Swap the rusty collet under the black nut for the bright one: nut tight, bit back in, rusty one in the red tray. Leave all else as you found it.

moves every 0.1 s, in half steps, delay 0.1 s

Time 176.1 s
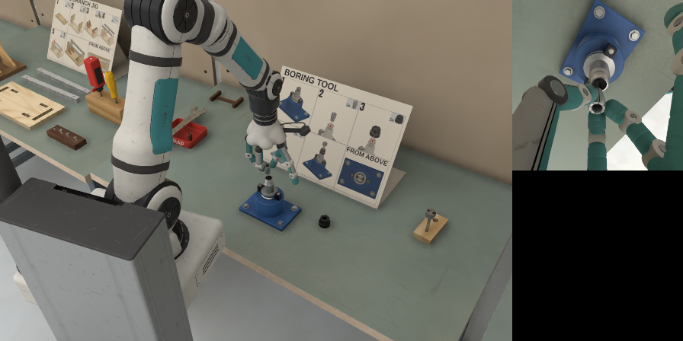C540 R497722517500600500413500451012t500486645i589472645m508511646r491511646l411471645e457587457

R501498496
hold
hold
R501506496
R502516494
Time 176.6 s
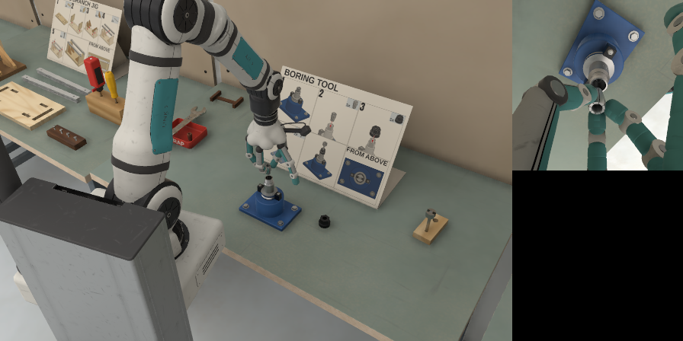C540 R497723517500600500413500451012t500486645i589472645m508511646r491511646l411471645e457588457

R502522494
R501522496
R501522498
R501518498500500500500
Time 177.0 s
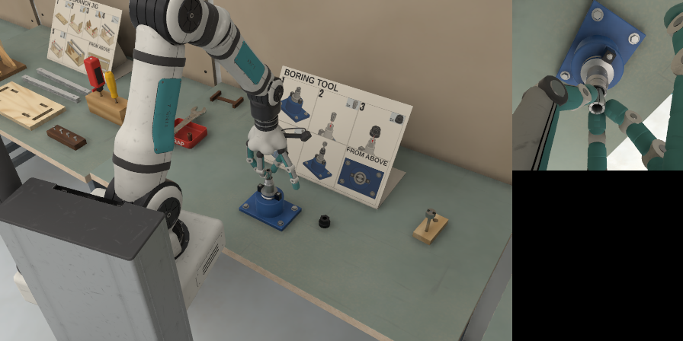C540 R497727516500600500413500451012t500486645i589472645m508511646r491511646l411471645e459589460

R501512498
R501508498
hold
hold
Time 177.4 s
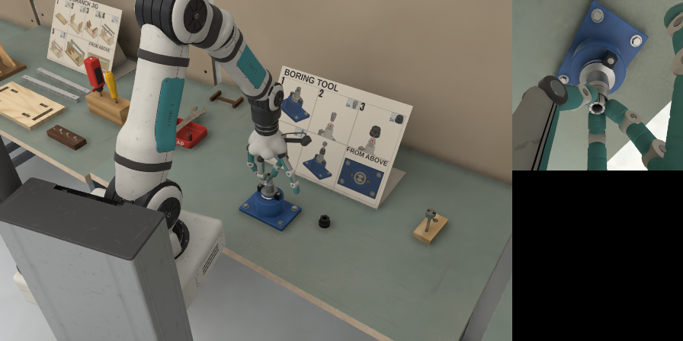C540 R497730516500600500413500451012t500486645i589472645m508511646r491511646l411471645e460590461

hold
Rt500504499m498498499r502498499
R501498498t500499500m500499500r500499500
Rm500501500r500501500
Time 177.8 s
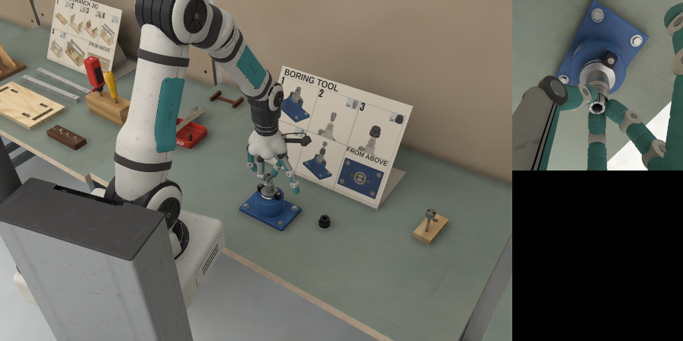C540 R497730516500600500413500451013t500485646i589472645m508512646r491511646l411471645e460590461

Rm500501500r499501500
Rt500500499m501501499
R501496498t500499500i502499499m501501500r499501500l498499499
R501490498t500494500i503499499m503504500r496505500l497499499
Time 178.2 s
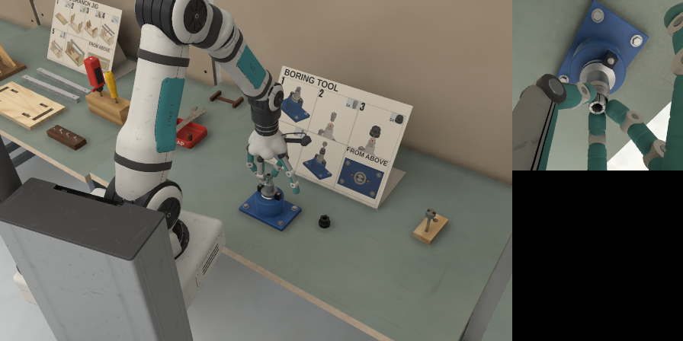C540 R497730516500600500413500451016t500484645i589472645m509513646r490513646l411471645e460590461

R501478496t500491501i512496494m505507501r494509500l487496493
R501458496t500488500i513496492m507510500r493510500l484495491
R506444493t500490501i513496492m507509501r494509501l485495490
R525456486500502500500i512496491l489496491
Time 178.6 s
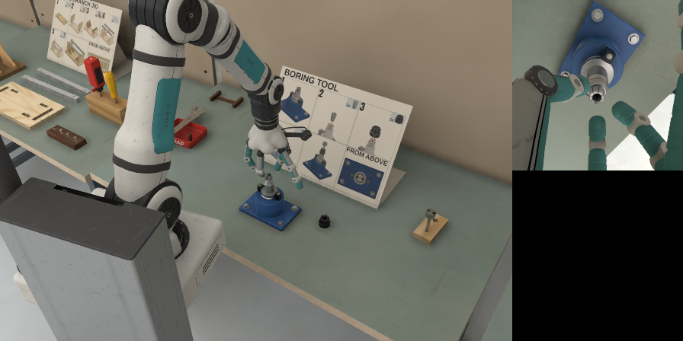C540 R498724516500600500413500451036t500473646i600468639m515520646r484521646l397467638e458588458

R548480478i510496492l495498496
R574510467499504502500
R593532458500506500500
R601544454500506500500l496499496
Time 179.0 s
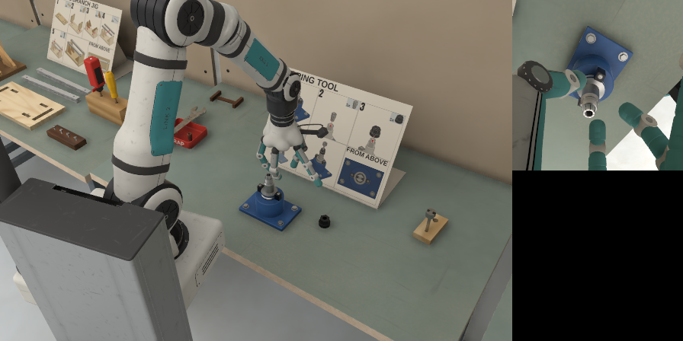C540 R512723510499600500411500454045t500469647i612464630m518525647r482525647l390464632e463589456

R598550456500506500500i501500499
R584558460499506498500
R568566468499504498500i501500499
R543566479
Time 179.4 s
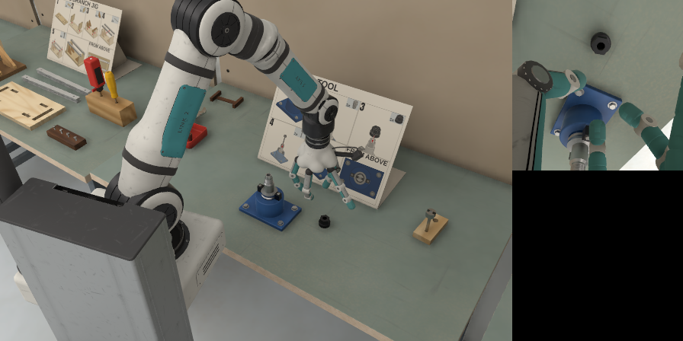C540 R529733502499600500410499457046t500469647i611464631m518525647r482525647l388464629e474594459

R524560488
R510544495
R501528496
R499516498
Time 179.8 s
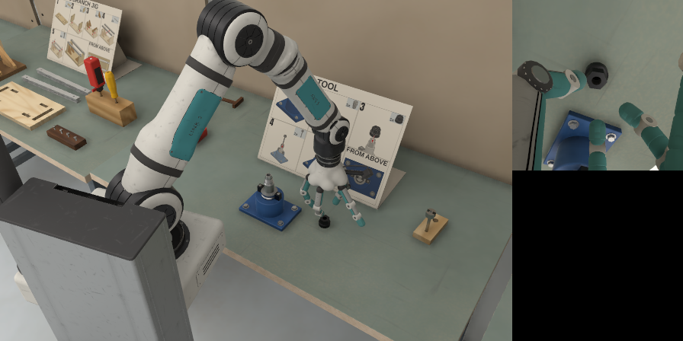C540 R534746500499600500409499458046t500469647i611464631m518525647r482525647l387464629e484602463

R499510498
hold
hold
hold
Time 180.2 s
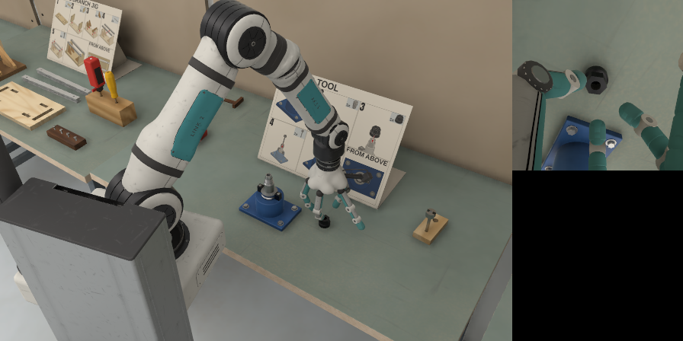C540 R534747500500600500409500458046t500469647i611464631m518525647r482525647l387464629e485603464

hold
hold
R498498501
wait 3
R501510498
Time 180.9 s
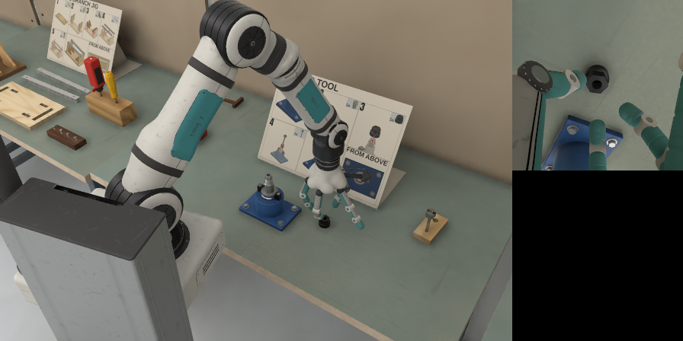C540 R534747500500600500409500458046t500469647i611464631m518525647r482525647l387464629e485603464

R501522498
R501538498
R500546500502502499500
R498542499
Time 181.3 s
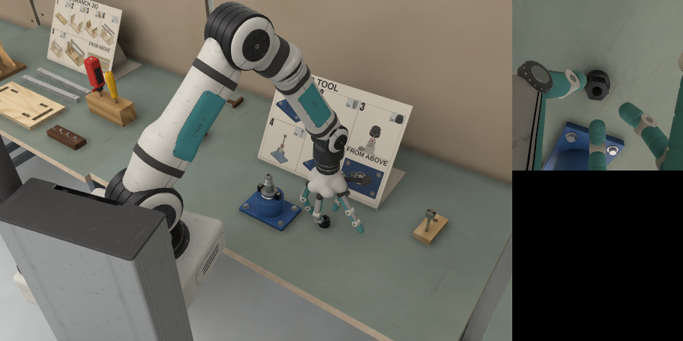C540 R534752500500600500409500458046t500469647i611464631m518525647r482525647l387464629e487606466

R499528498500500500500
R499516498
R499510498
hold
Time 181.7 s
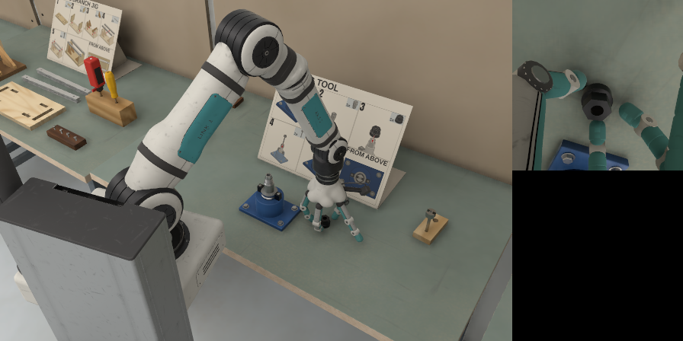C540 R534759500500600500409500458046t500469647i611464631m518525647r482525647l387464629e491610468

hold
hold
R498500499t500504500m497497500r503497500
R498502499t500507500m495494500r505494500
Rt500510500m493491500r506491500
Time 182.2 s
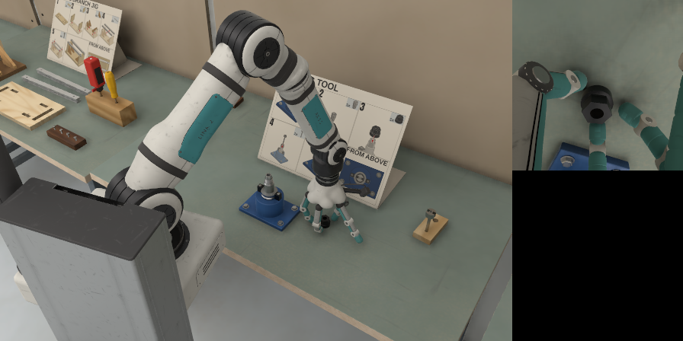C540 R534760500500600500409500458042t500471647i611464631m517524647r483524647l387464629e491610468

Rt500506500m496495500r503495500
Rt500506499m496495499r504495499
Rt500503498m498497498r502498498
Rt500507496i499500500m496494496r504495496l504501504
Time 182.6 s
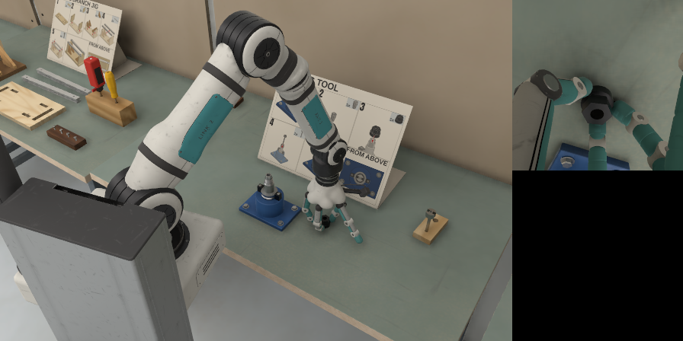C540 R534760500500600500409500458028t500478647i611464631m513518647r487518647l387464629e491611468

Rt500510494i496501503m494492495r506492495l506502505
Rt500511494i494502505m494492495l506502505
Rt500510495i495502504l506502505
Ri497501502l506502505
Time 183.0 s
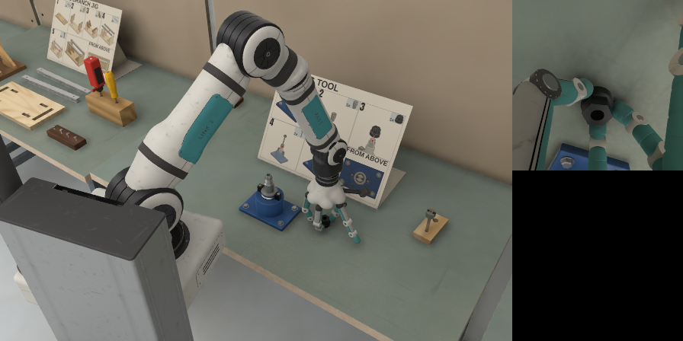C540 R534760500500600500409500458026t500479646i602467638m512517646r487517646l394466635e491611468

Ri498501501l506502505
Rl506502504
R500488500l506502504
R500474500
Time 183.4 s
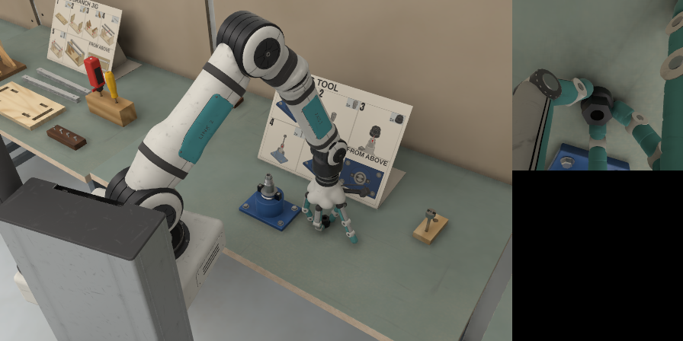C540 R534759501500600500409500458026t500479646i596469643m512517646r487517646l401468640e491610468

R499450498i504499497l506502503
R499426498
R499404498
R498392499i504498497r505492496l505501502
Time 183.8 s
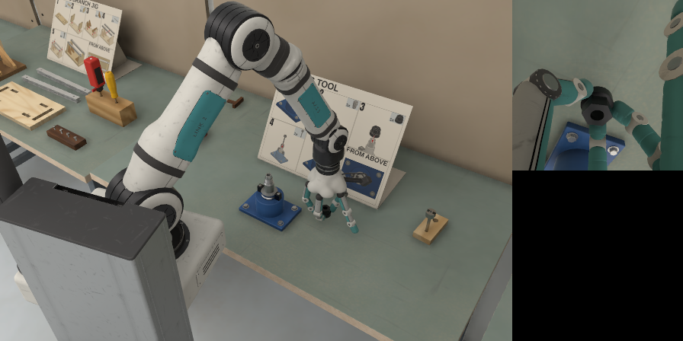C540 R534748500500600500409500458026t500479646i595469643m512517646r487517646l407470643e486605465

R494388500500498500500
R484390506500496500500
R462404516500490500500
R438424526499484502500
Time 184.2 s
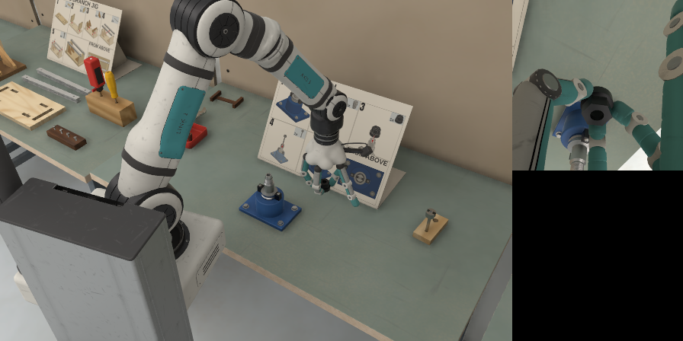C540 R530723502501600501411501455026t500479646i595469643m512517646r487517646l411471645e471591455

R413454535499478502500
R398478541500474500500
R396494543500472500500
R401500540499474502500
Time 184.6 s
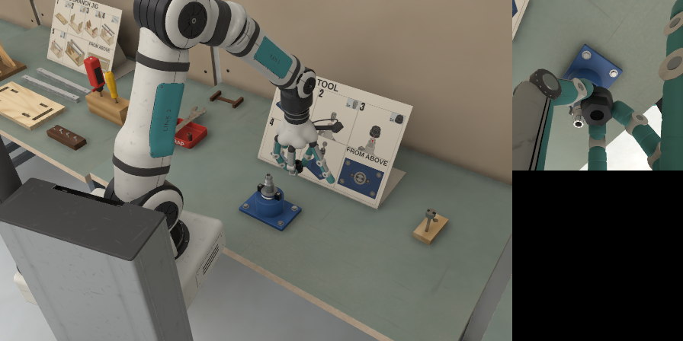C540 R510716511501600500420501439026t500479646i595469643m512517646r487517646l411471645e459587453

R422514532499480502500
R446524520501486502500
R472526511
R489522503502496501500
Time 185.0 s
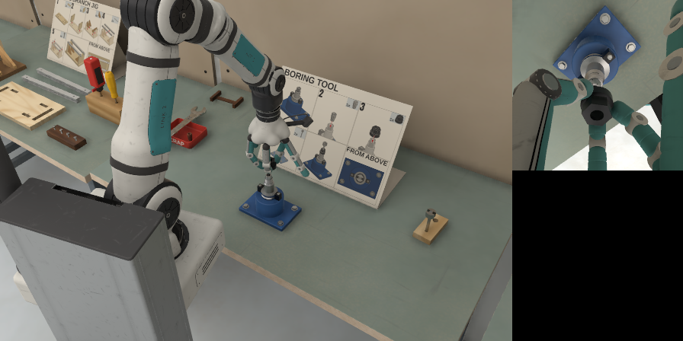C540 R498720516500600500427500431026t500479646i595469643m512517646r487517646l411471645e456587455

R498516499
R499510498m496491496
hold
R501500498
